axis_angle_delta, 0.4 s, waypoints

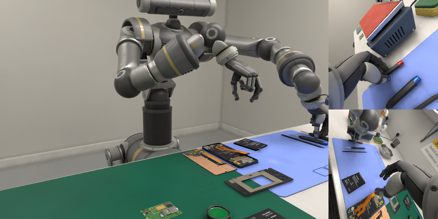R 714 -60 162, 1 0 -100, 82 57 1, 31, tips 13 18 104, 20 61 105, 5 61 105, -8 34 56, -18 33 50. L 767 250 12, 0 -8 -100, -3 -100 8, 11, tips 13 -26 106, 20 -49 105, 5 -50 105, -9 -34 55, -18 -33 50. Camera 1250 -619 298, -86 46 -23, 48 88 0

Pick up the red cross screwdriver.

right position: 0.0 0.0 0.0; gripper: 3.1; thumb: 0.0 0.0 0.0; index: 0.0 0.0 0.0; middle: 0.0 0.0 0.0; ring: 0.0 0.1 0.0; little: 0.0 0.1 0.0
left position: 0.0 0.1 -0.2; rotation: 0.92 0.38 0.13 0.2; gripper: 0.0; thumb: 0.0 -0.9 -0.3; index: -0.1 0.5 -0.1; middle: 0.0 0.4 0.0; ring: 0.0 0.0 0.0; little: 0.0 0.0 0.0
